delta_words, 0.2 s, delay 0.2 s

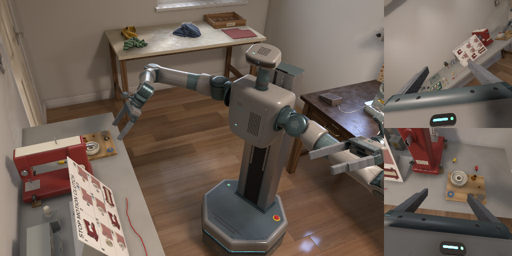R -357 995 1324, -57 78 -26, -37 4 93, 128. L 412 636 713, -96 22 -18, -8 40 91, 128. Base. Camera 1149, 2 59 81, 100 -3 0

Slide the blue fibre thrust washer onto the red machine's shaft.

R right 6 down 15 away 21 tipaway 4 cw 2 tipright 4 L tipaway 0 B500500500
